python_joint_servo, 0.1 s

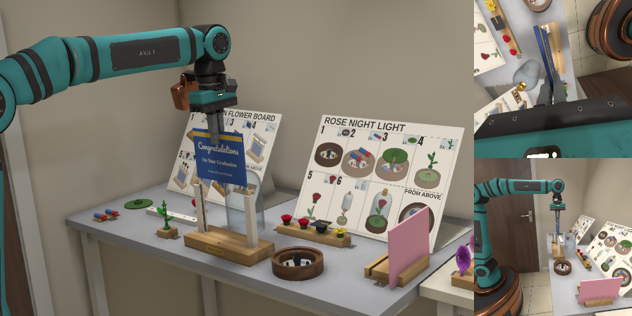R joints 0 4 87 0 89 -91, 699 1 283, 0 0 -100, -100 -1 0, 4. Camera -245 -1061 595, 67 70 -25, 71 -70 -9
arm.servo_j([-0.001, 0.069, 1.511, 0.000, 1.555, -1.584])
arm.gripper.move(0.004)

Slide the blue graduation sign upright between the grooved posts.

arm.servo_j([-0.003, 0.070, 1.522, -0.008, 1.547, -1.582])
arm.gripper.move(0.000)
